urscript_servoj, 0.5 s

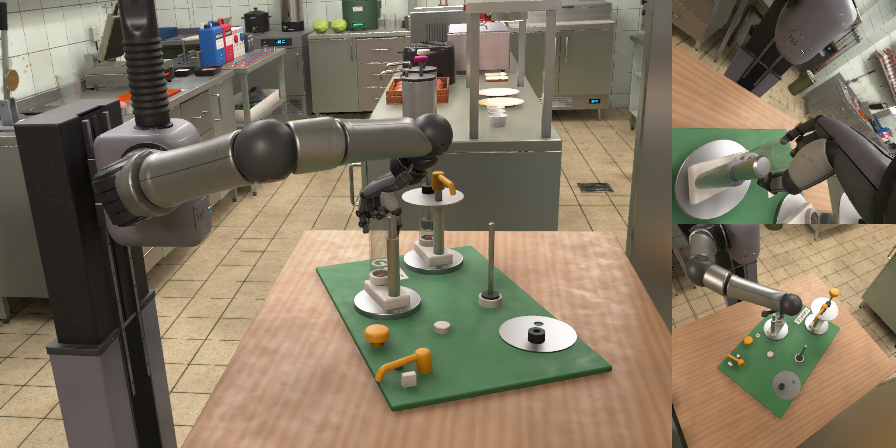R joints 110 23 69 75 147 94 72, 454 -20 144, 0 0 -100, -89 45 0, 31, tips 13 9 104, 13 69 105, 5 36 62, -8 34 55. Torso joints 770. Base. Camera 598 -1201 583, -17 93 -34, 98 17 -5
servoj([1.9266, 0.4068, 1.1985, 1.3026, 2.5624, 1.6439, 1.2649])
rq_move(158)
set_thumb([0.013, 0.009, 0.104])
set_index([0.013, 0.069, 0.105])
set_middle([0.005, 0.036, 0.062])
set_ring([-0.008, 0.034, 0.055])
set_torso([0.770])
set_base([0.000, 0.000, 0.0000])

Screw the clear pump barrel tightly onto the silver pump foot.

servoj([2.0003, 0.1295, 1.1039, 1.2425, 2.2859, 1.9784, 0.2830])
set_base([0.000, 0.000, 0.0001])
